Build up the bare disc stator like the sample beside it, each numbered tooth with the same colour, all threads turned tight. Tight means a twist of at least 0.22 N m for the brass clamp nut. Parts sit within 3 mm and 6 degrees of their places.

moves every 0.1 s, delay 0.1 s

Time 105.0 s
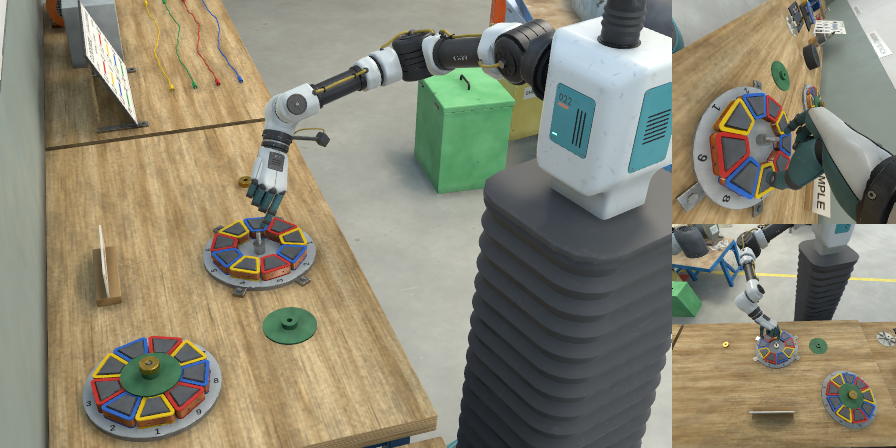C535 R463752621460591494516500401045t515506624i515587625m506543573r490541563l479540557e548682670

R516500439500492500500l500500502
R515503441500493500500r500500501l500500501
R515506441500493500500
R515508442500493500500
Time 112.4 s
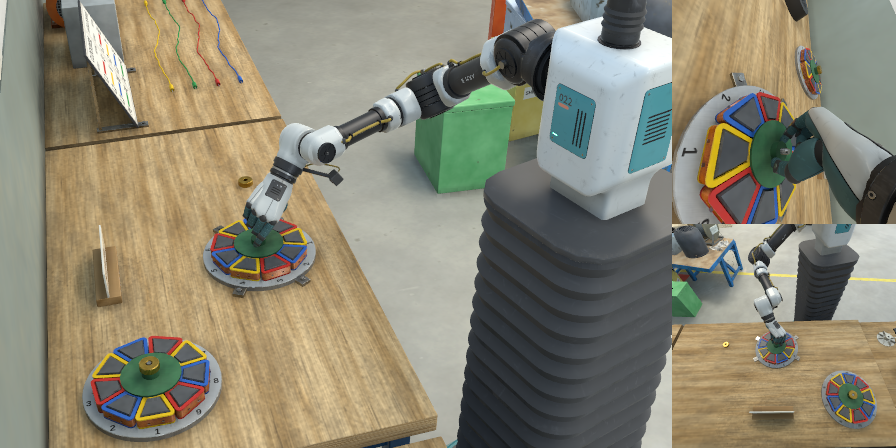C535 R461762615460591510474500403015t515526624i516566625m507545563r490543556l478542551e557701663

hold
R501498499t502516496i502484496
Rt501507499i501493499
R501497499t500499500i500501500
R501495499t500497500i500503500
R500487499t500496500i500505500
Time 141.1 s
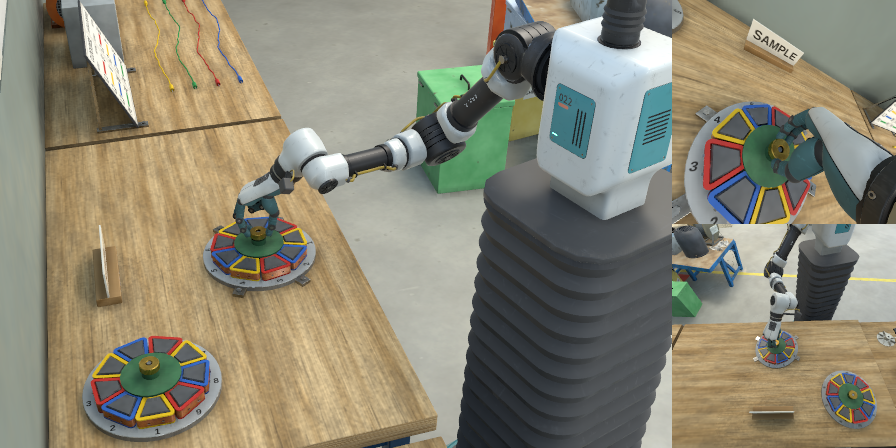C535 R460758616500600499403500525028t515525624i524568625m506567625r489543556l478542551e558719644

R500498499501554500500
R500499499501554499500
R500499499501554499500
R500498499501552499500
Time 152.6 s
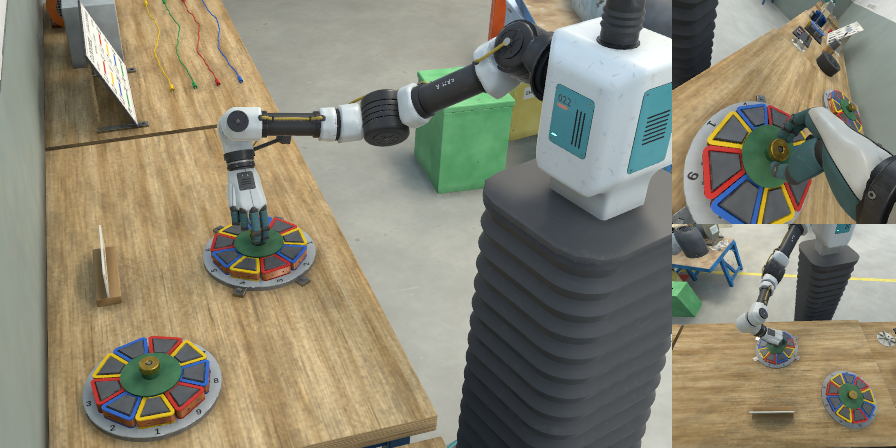C535 R460758615500600500525500403039t515520625i524574625m506574625r490540566l478539559e529701634

Rt500506500i500495500m500496500
hold
Ri500495500m500496500
Rt500500499i500495500m500496500
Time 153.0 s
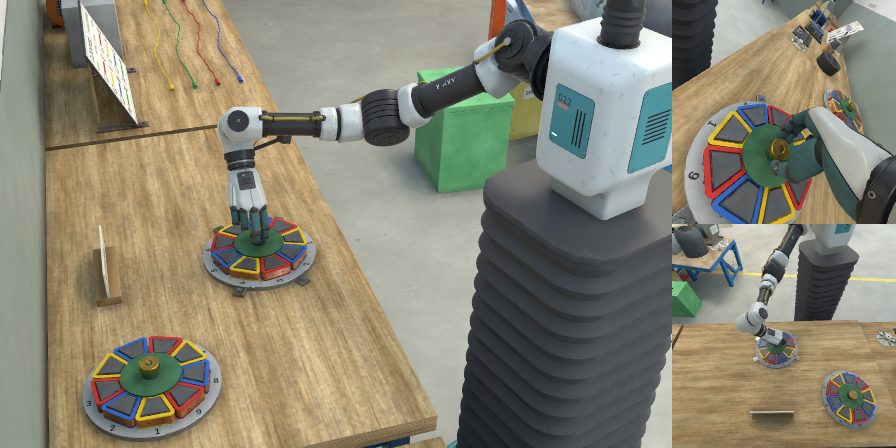C535 R460758616500600500525500403033t515523625i524570625m506571625r490540566l478539559e529701634

Ri499500500m500496500
Rm500496500
R502498500t500505499i499497499m500499499
Rt501512498i500492498m500497498r500500498l501500498
R502498500500501501500t501516497i500491498m500495498r500500497
R502498500500508501500t501514497l501500497
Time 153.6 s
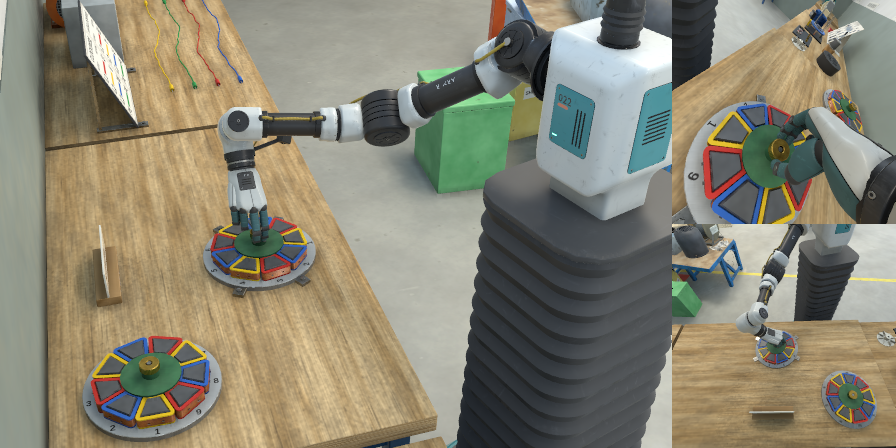C535 R460758615500600500525500403030t515524624i524569625m506568625r490540566l479539559e529701634

R502498500500517500500r500500497
R502498501500531500500i498491498m500494498r500500497l501500498
R502498500500542500500t503514497l500500498
R502498500500545501500t504516497i498490498m500493498r500500497l500500498
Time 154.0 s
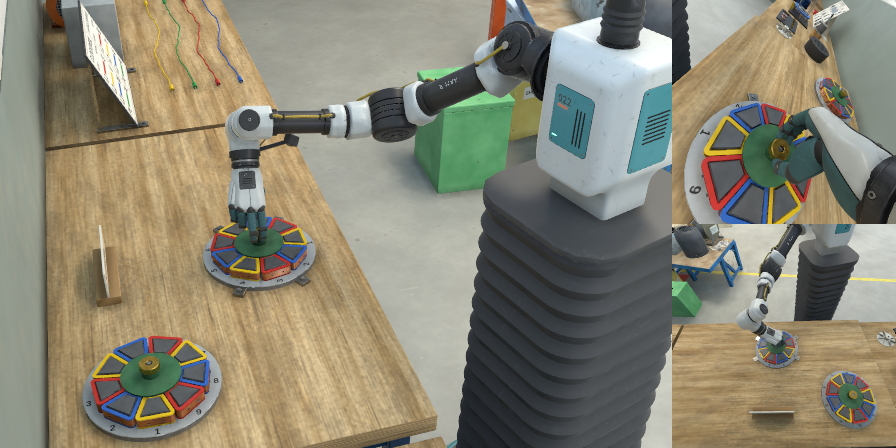C535 R460758616500600501495501400028t514525624i524568625m506568625r490540561l479539556e539703647

R502498500500543501500t504517495i498489497m500492497l500500498
R502498499500540501500t504518495r500501497l500501498
R501498499499537500500i498488497m500491497l500501498
R501498498499535500500r500501498l500501498
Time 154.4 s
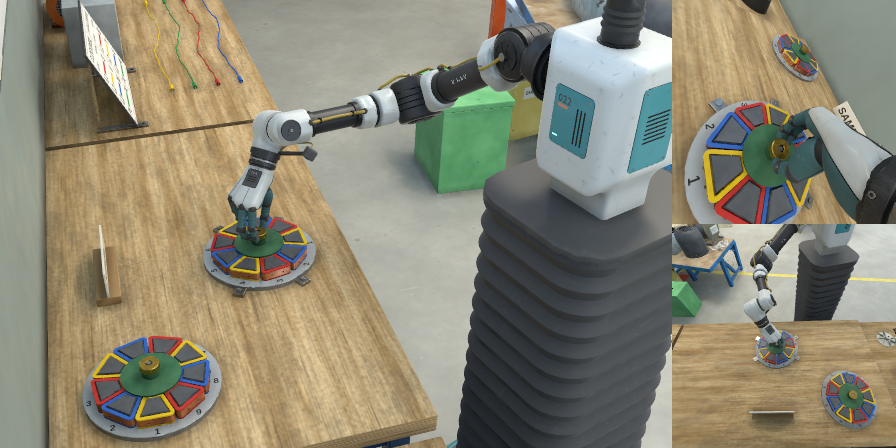C535 R460758616500600501446501416028t514526624i524568625m506568625r490540559l479540553e548701657

R501498499500535501500t505518495r500501498
R501498498501537501500
R501498498501541500500
R501499498500546500500r500502499l500501499
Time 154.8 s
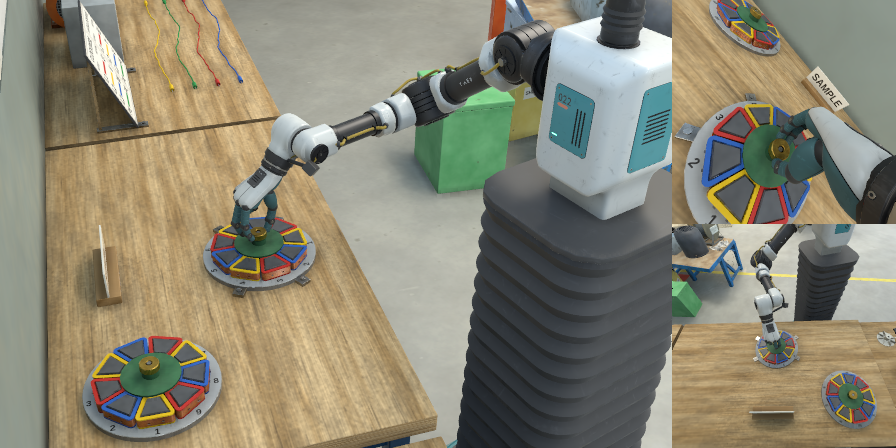C535 R460758616500600500409500458028t514525624i524568625m506567625r490541556l478541551e556708657

R501498499500551501500
R500498498501553501500
R500499498501554500500
R500498498501554499500
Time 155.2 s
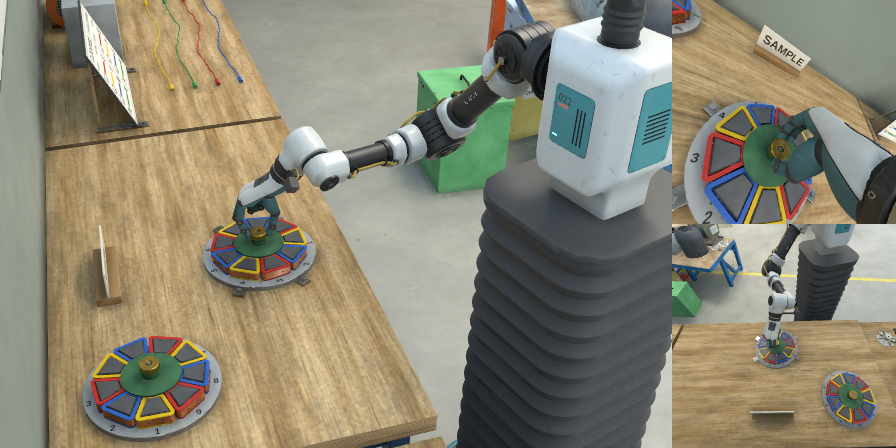C535 R460758616500600499403500525028t515525624i524568626m506567625r490543556l478542551e558722638

R500498498501554499500
R500498498501554500500
R500498498501554500500
R499498499501552499500
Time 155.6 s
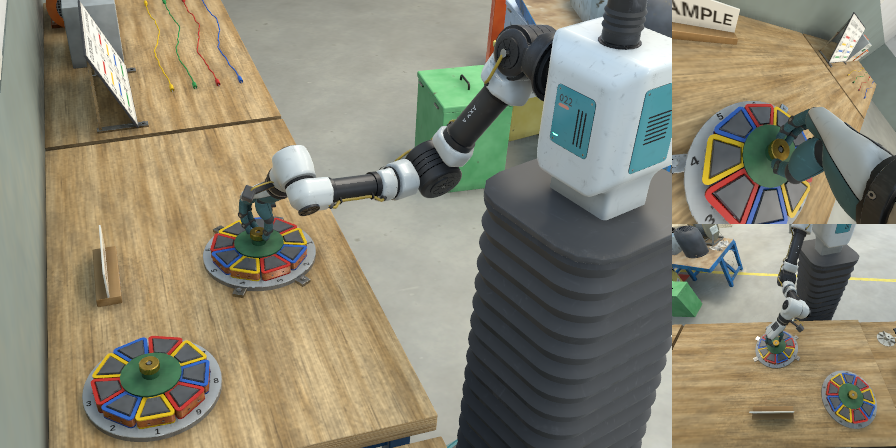C535 R460758616500600499438501578028t515525624i524568625m506567625r490543556l478542551e552725620

R499498499501549499500
R500498499501541499500
R500498499501532500500t506520495i498490497m500493497
R500498499501519500500
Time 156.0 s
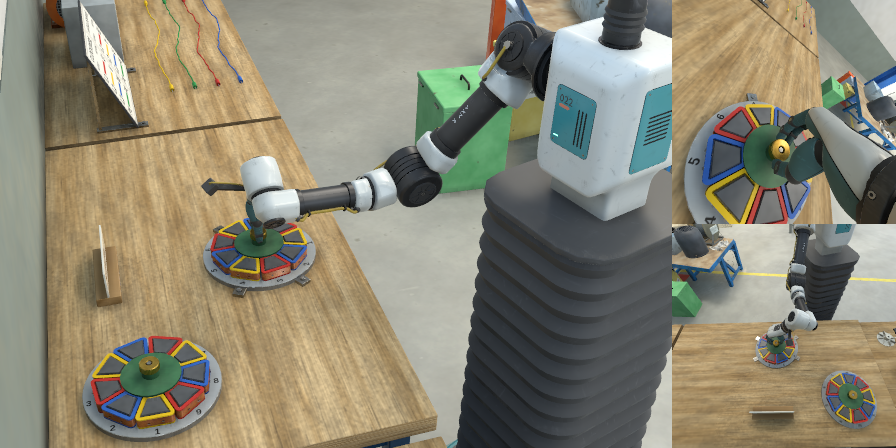C535 R460758616500600499499501600028t514524624i524567625m506567625r490543556l478542551e540719606

hold
hold
hold
R501498500500500500500
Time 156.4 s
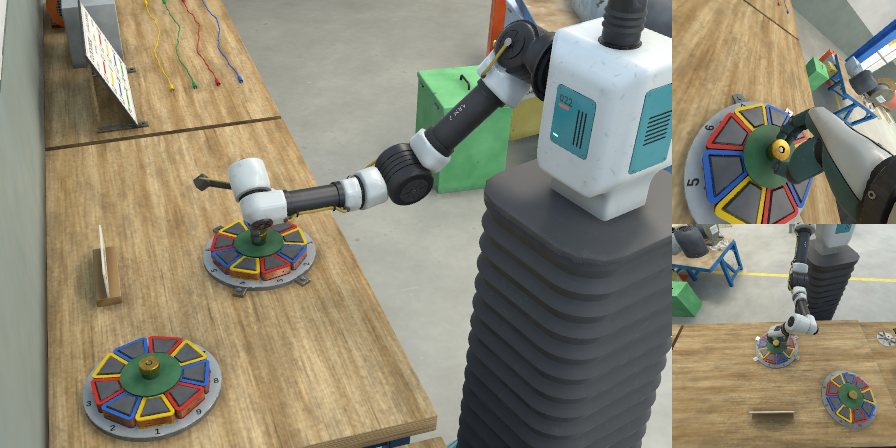C535 R460758616500600500516500599028t514524624i524567625m506567624r490543556l478542551e536716603

hold
hold
hold
R500498499500498499500t504512498i499494499m500496499
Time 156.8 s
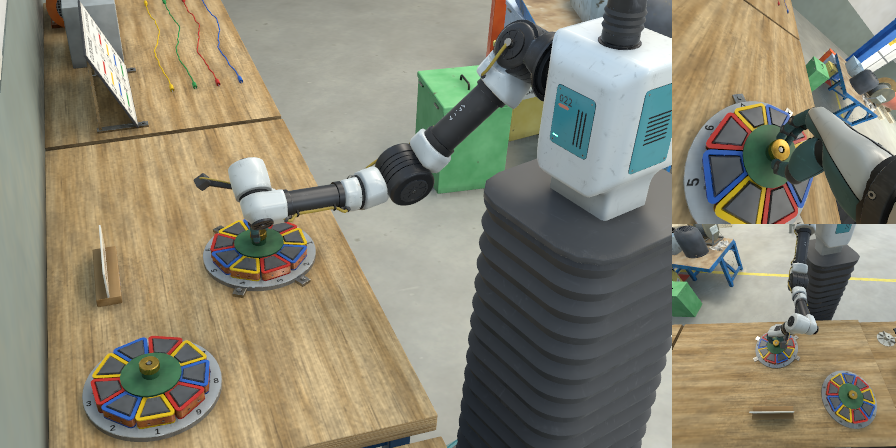C535 R461758616499600500516500599028t514524624i524567625m506567624r490543556l478542551e537716603

R499498499500495499500t501502500i500499500m500499500
R499498499500487499500t500498500i500502500m500502500
R500498499500478500500t500496500i500504500m500504500
R500498499500466500500t500496500i500504500m500504500
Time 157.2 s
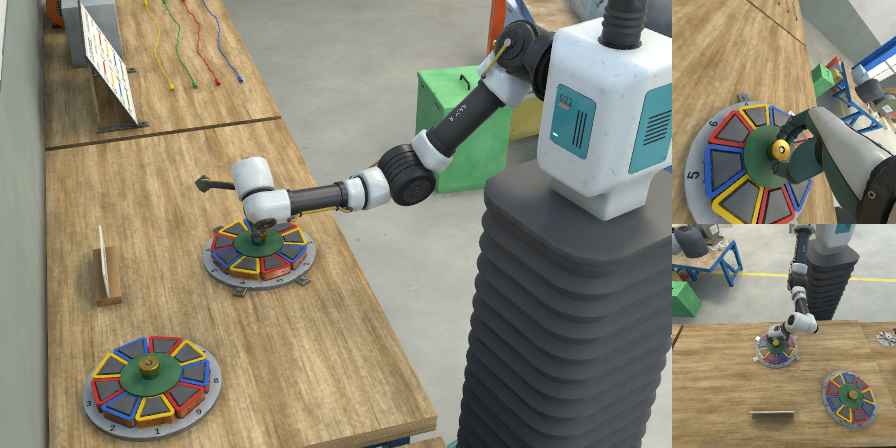C535 R460758616500600500504500600032t514522624i524569626m506569625r490543556l478542551e538717604

R501498500500457500500i500503500
R502498500500451500500t500499500i500502500r500499501l500499501
R503498500500449500500m500502500r500499502l501497503
R502498500500447500500t501500500i500501500r500498506l500499504
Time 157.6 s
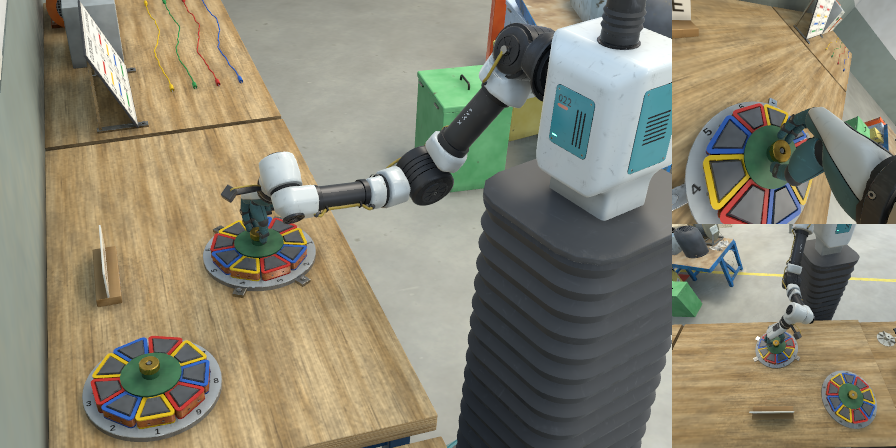C535 R460758616501600500446500584038t514519624i524573626m506572625r490543556l478541551e548724615

R501498499500447500500r500499504l501499503
R501498499500447501500r500497505l501500506
R501498499499447501500r500498504
R501498499499447500500
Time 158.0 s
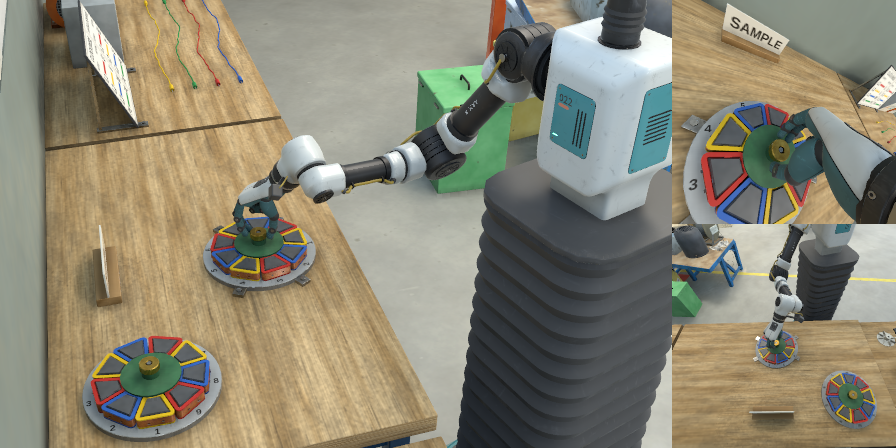C535 R460758616500600501404500526039t515519624i524573626m506573625r490540562l479539557e558723636

R501498499499448499500l500500502
R500498500499452500500r500501501
R500498500499457500500r500501501
R500498500499462500500
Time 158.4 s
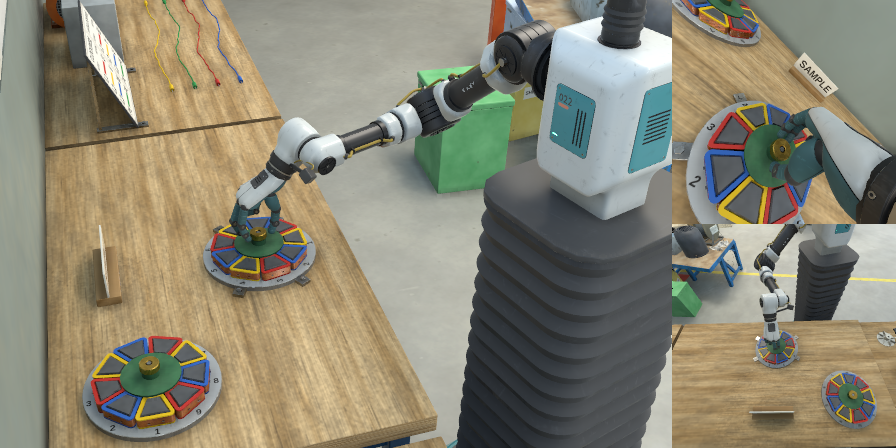C535 R461758616500600501412500452039t515519624i524573626m506573625r491540565l479539560e555706659

R499498500499464500500r500501501
R499498500500465500500
R500498500500465500500
R500498500500463500500
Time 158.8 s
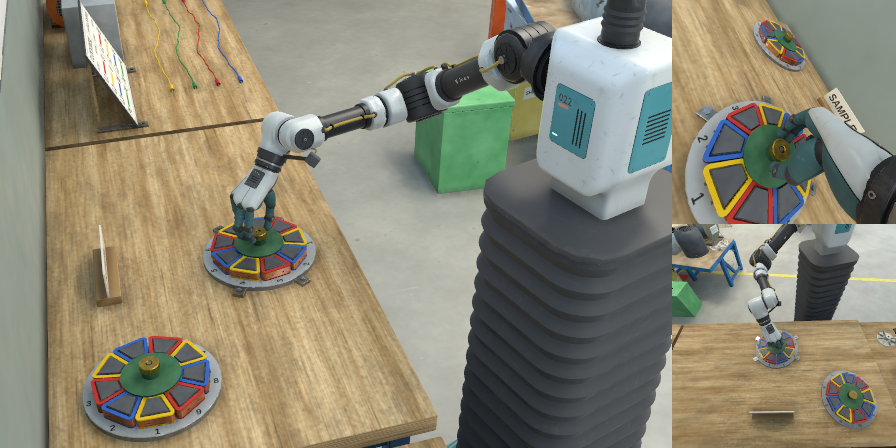C535 R460758616500600501446500416039t515519624i524573626m506573625r491540566l479539560e548701658

R500498500500460500500
R501498499500459500500
R501498498500460500500
R501498498500465500500
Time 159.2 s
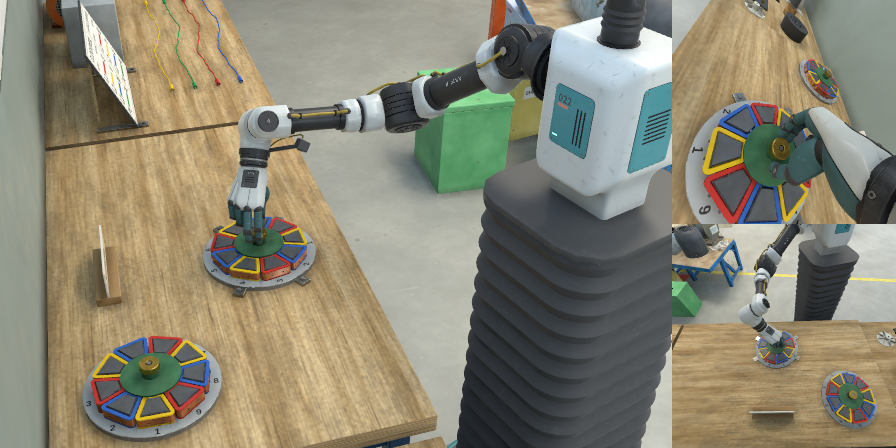C535 R460758616499600500498500400039t515519624i524573626m506573625r491541566l479539560e537703644

R502498498500471500500
R502498499501482499500
R502498500
R502498501501499500500
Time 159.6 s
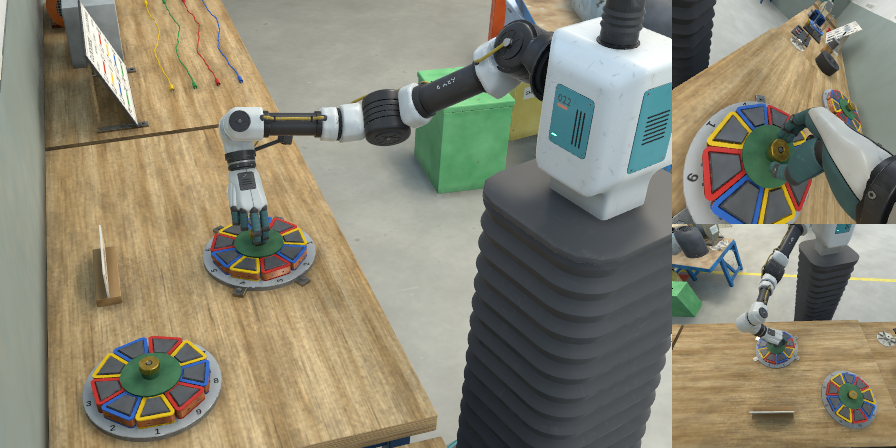C535 R460758615500600500525500403039t515519624i524573626m506573625r491541566l479539560e530701635

hold
hold
Rt500505500i500494500m500496500
hold
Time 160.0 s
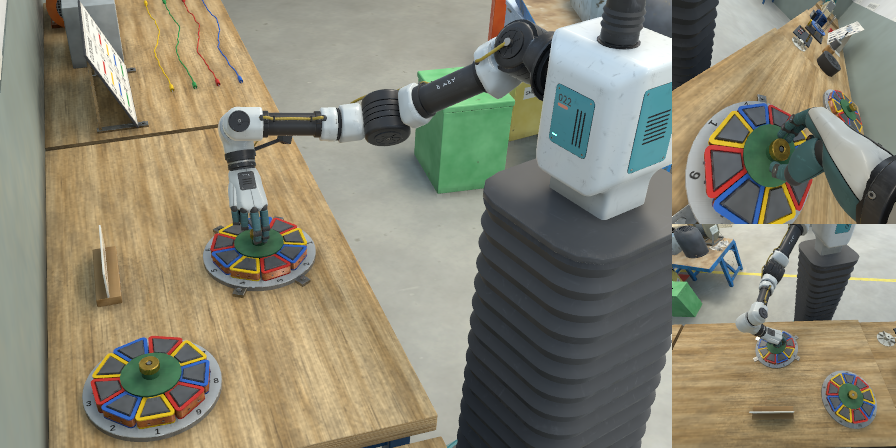C535 R460758616500600500525500403038t515520624i524573626m506573625r491541566l479539560e529701634

Rt500505500i500494500m500496500
Rt500504500i500499499m500496500
Rt500499500m500496500
Rt500501500i500498500m500501500
Rt500508498i499494499m500498499r499500499l500500499
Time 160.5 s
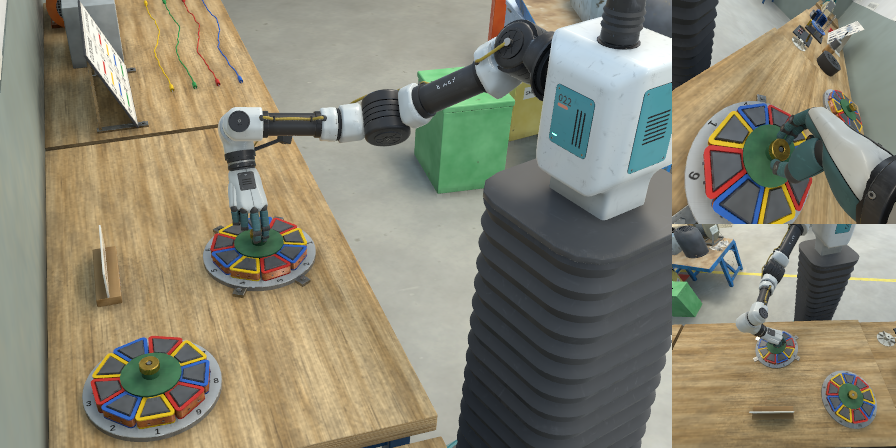C535 R460758616500600500525500403030t515524624i524569626m506569625r490541565l479539559e529701634

Rt501514497i499491499m500495498r499500497l500500497
R502498500500504500500t501515497i499491498m500493498l501500497
R502498500500512500500r500500497
R501498500500524501500i499491498r500500497l501501498
R501498501500537501500t502515496m500493498l501500498
R502498500500544500500t502517495i498489497m499492497r500500497l500500498
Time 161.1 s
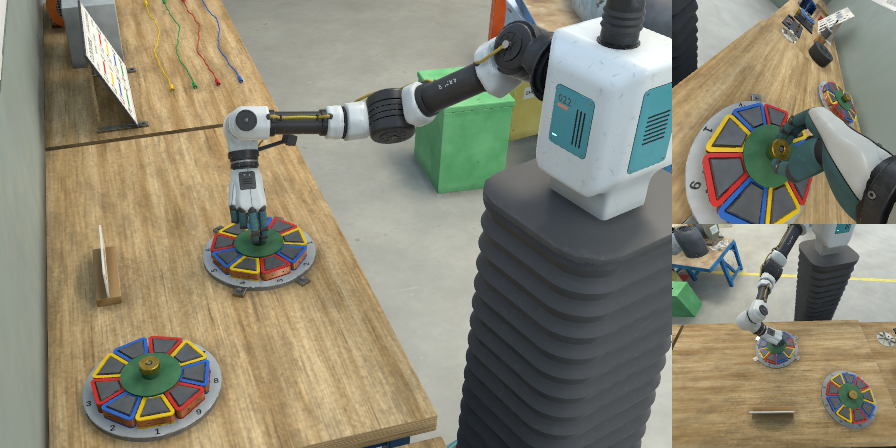C535 R460758616500600500509500400028t515525624i525568626m506568625r490540562l479540556e534702640

R502498499500545500500t503519495i498488497m499491497r500501497l500500498
R501499499500542500500l500500498
R501499499500538501500r500501497l500501498
R501498499500536501500l500501498
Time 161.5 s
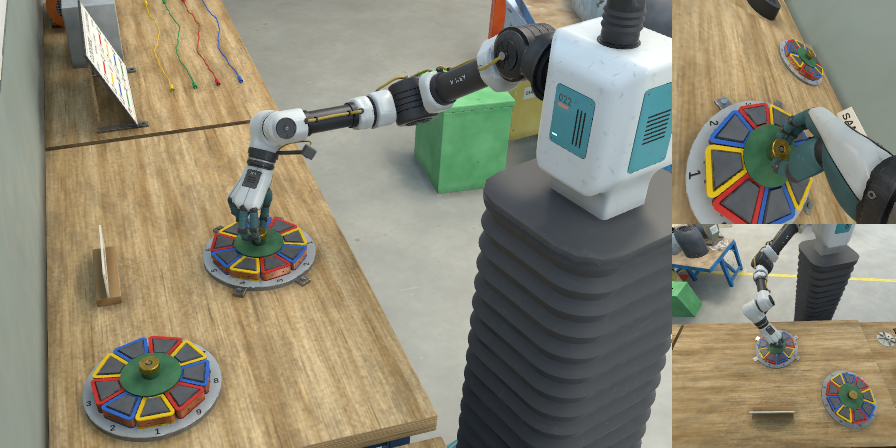C535 R460758616501600501446501416028t514526624i525568626m506568625r490541559l479540553e549701658

R501498499500535501500
R501499499500537500500i497488497r500501499l500501499
R501499499500539500500
R501499499500543500500
